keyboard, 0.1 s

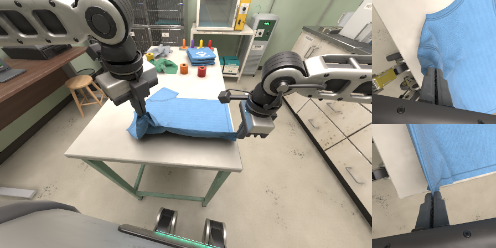R 175 318 237, 1 100 9, 10 -10 99, 2. L -129 237 262, -8 99 12, 68 -4 73, 2. Base. Head 11 49. Camera 1235, 0 75 66, 100 0 0

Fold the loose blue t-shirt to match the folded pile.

R> x2 L> e1 x1
